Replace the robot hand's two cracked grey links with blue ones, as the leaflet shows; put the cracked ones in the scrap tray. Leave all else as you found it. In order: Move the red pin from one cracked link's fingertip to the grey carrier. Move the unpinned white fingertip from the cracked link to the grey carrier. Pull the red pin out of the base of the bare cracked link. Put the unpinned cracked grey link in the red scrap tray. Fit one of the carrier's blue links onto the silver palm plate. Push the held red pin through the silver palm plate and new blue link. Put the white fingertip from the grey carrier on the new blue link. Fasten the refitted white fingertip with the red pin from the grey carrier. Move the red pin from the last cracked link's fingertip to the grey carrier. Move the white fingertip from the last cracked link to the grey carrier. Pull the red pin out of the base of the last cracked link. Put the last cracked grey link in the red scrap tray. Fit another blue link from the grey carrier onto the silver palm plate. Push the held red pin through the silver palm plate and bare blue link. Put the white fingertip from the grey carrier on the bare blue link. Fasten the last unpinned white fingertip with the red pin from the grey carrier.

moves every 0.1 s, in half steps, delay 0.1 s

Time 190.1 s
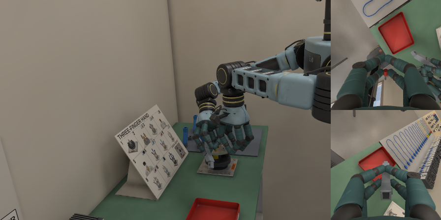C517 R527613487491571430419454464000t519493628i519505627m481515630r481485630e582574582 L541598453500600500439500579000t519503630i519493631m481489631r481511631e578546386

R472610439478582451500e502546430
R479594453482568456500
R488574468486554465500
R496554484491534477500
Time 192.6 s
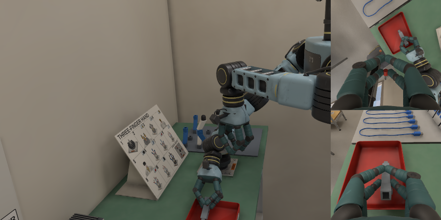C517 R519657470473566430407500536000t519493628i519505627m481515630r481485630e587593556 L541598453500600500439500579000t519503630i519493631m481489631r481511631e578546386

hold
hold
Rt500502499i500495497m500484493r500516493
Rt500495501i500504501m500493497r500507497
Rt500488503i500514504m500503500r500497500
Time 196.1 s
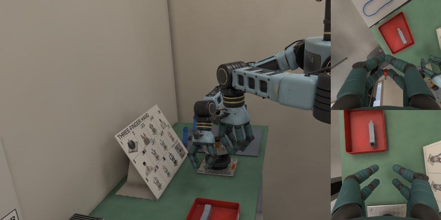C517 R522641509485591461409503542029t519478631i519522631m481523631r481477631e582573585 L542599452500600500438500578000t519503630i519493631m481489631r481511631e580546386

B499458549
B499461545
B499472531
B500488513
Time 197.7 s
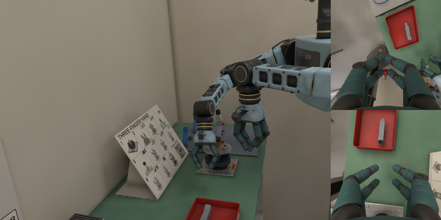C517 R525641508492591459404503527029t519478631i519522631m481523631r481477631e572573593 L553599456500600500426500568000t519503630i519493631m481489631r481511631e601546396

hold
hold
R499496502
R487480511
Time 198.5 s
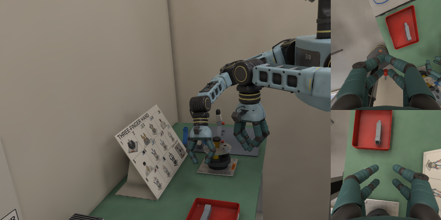C517 R520635513491591459404504528029t519478631i519522631m481523631r481477631e572571595 L554598456500600500426500568000t519503630i519493631m481489631r481511631e601546396

R452416612509504496500
R460422622512504495500e506452541
R464430629514504495500
R469442637516504496500
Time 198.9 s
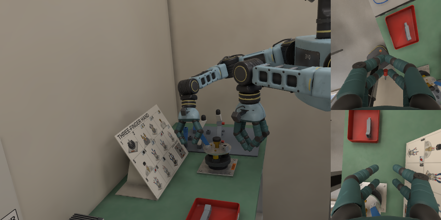C517 R512623528492592462405504531029t519478631i519522631m481523631r481477631e572564603 L553598456500600500426500568000t519503630i519493631m481489631r481511631e601546396

R473452642518504494500
R481466646518504494500
R487478647518504494500
R494492649518504494500e520480534
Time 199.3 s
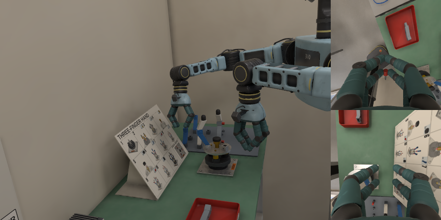C517 R506612555494596472406504534029t519478631i519522631m481523631r481477631e575558610 L554598456500600500426500568000t519503630i519493631m481489631r481511631e601546396

R500504651518504494500
R506520650517502496500
R511532648516502496500
R517548643515500498500
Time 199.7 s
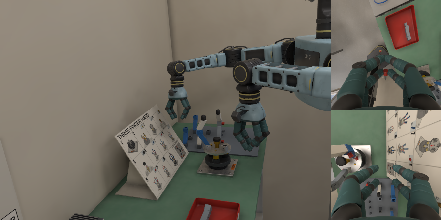C517 R504612578496598481407503536029t519478631i519522631m481523631r481477631e580556617 L553598456500600500426500568000t519503630i519493631m481489631r481511631e601546396

R523558636513500497500
R526572629515500498500
R531580620515500498500e518518517
R531584603515500498500
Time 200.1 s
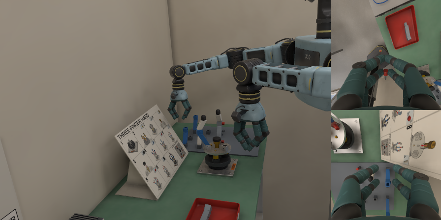C517 R507622606498599489407502536029t519478631i519522631m481523631r481477631e584559623 L554598457500600500426500568000t519503630i519493631m481489631r481511631e601546396

R530582584513498499500
R523568556509498498500
R515552531
R510532511
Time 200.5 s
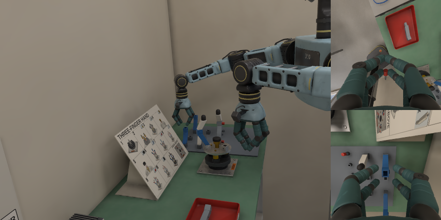C517 R512637622499600496406500535029t519478631i519522631m481523631r481477631e587563624 L554598457500600500426500568000t519503630i519493631m481489631r481511631e601546396

hold
hold
R502498499
hold
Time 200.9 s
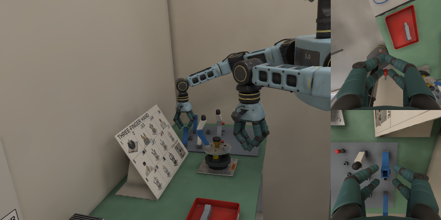C517 R513641624500600497406501535029t519478631i519522631m481523631r481477631e587564624 L553598457500600500426500568000t519503630i519493631m481489631r481511631e601546396

R502500499
R503514497
R502532494501500502500
R502546492
R502552492
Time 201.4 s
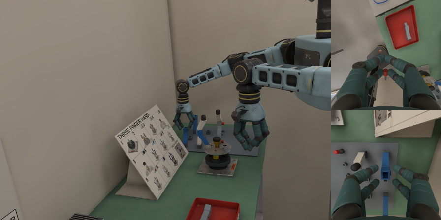C517 R513643623499600498406500535029t519478631i519522631m481523631r481477631e587565623 L554598457500600500426500568000t519503630i519493631m481489631r481511631e601546396

R503554495502502501500
R503554497
R502550499
R502544499
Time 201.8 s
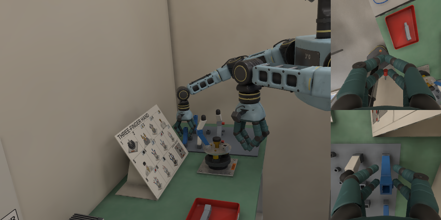C517 R512653622499600498407500536029t519478631i519522631m481523631r481477631e585570619 L553598457500600500426500568000t519503630i519493631m481489631r481511631e601546396

R502528499
hold
hold
hold
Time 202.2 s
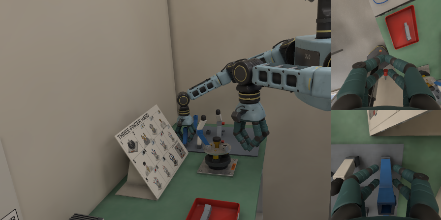C517 R512659622499600498407500536029t519478631i519522631m481523631r481477631e583573616 L553598457500600500426500568000t519503630i519493631m481489631r481511631e601546396

hold
hold
R502498499
R503500497
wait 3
Rt500505500i500495500m500494500r500506500
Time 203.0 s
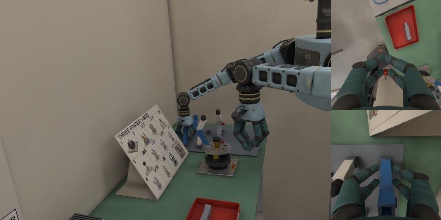C517 R512659622499600499407499536029t519478631i519522631m481523631r481477631e583573616 L553598457500600500426500568000t519503630i519493631m481489631r481511631e601546396

Rt500501500i500498500m500497500r500503500
Rt500505499i500491498m500491498r500509498
Rt500504500i500496500m500495500r500505500
Ri500496500
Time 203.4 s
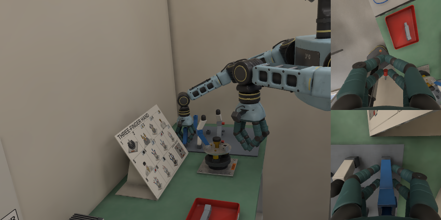C517 R512659622499600499407499536020t519481630i519517630m481517630r481483630e583573616 L553598457500600500426500568000t519503630i519493631m481489631r481511631e601546396

Rt500498501i500502501m500497501r500503501
Rt500502499i500494498m500496498r500504498
Rt500507497i500487495m500489495r500511495
Rt500514495i500479492m500482492r500518492
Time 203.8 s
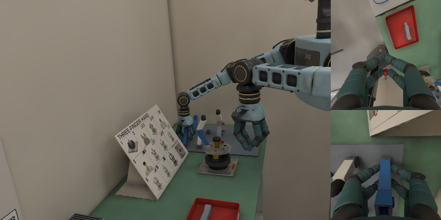C517 R512659622499600499407499536018t519482631i519516631m481512630r481488630e583573616 L554598457500600500426500568000t519503630i519493631m481489631r481511631e601546396

R502496499i500481492m500485493r500515493
R502492499m500490496r500510496
R504478499
R504464499
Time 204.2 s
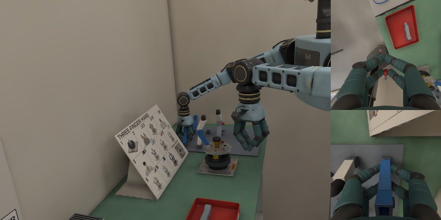C517 R512659622499600499407499536015t519484630i519515630m481506628r481494628e583573616 L553598457500600500426500568000t519503630i519493631m481489631r481511631e601546396

R504448499500496500500
R505438497498492499500e510466525
R513418491498478499500e518458536
R523398483496464499500e528450544
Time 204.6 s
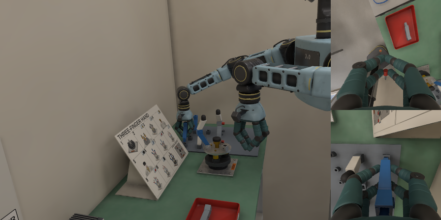C517 R513650622499600499406499533015t519484630i519515630m481506628r481494628e586569620 L553598457500600500426500568000t519503630i519493631m481489631r481511631e601546396

R539382471494444498500e542444552
R553374456492428500500
R566376443490414499500
R573382432487404501500
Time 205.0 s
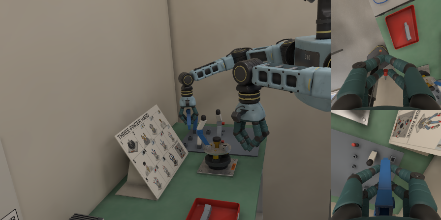C517 R519630616499600495400499499015t519484630i519515630m481506628r481494628e593560630 L553598457500600500426500568000t519503630i519493631m481489631r481511631e601546396

R578392423485394502500
R579402417485388502500
R578414415484384504500
R575422412485382509500
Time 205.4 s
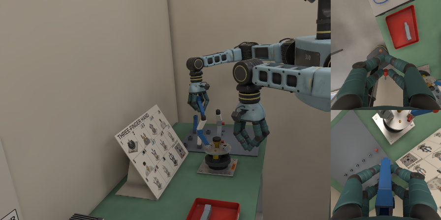C517 R532611603501599488420494440015t519484630i519515630m481506628r481494628e603554637 L554598457500600500426500568000t519503630i519493631m481489631r481511631e601546397

R571432411485382511500e513482507
R566442412486382513500
R562452411488380515500
R556462411489380518500
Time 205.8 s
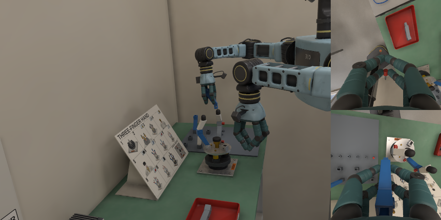C517 R545600588504598483479484403015t519484630i519515630m481506628r481494628e606551639 L554598457500600500426500568000t519503630i519493631m481489631r481511631e601546397

R550470412493380519500
R543478412495382519500
R537488413497382520500e454496478
R532498415499382518500e450496470
